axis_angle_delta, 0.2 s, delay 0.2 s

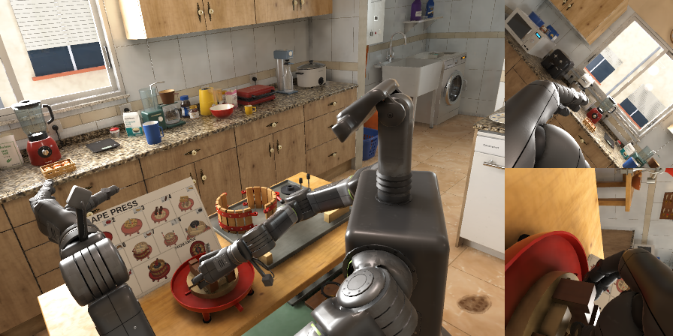R 496 -9 918, 63 -36 -69, 51 86 1, 33, tips 14 23 124, 24 70 125, 6 71 126, -10 41 57, -22 41 52. L 543 263 1353, 36 -93 2, -92 -36 -16, 96, tips 15 12 123, 21 -106 124, 4 -106 125, -13 -107 122, -28 -104 102. Base. Camera 13 671 1622, 37 -83 -41, -93 -36 -10

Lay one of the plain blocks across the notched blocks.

right position: 0.0 0.0 0.8; gripper: 3.6; thumb: 0.0 -0.1 0.0; index: 0.0 0.1 0.0; middle: 0.0 0.1 -0.1; ring: 0.0 -0.1 0.6; little: 0.2 -0.3 0.6
left position: 0.0 0.0 0.0; rotation: 0.81 -0.59 0.05 0.1
base: 0.0 0.0 0.0
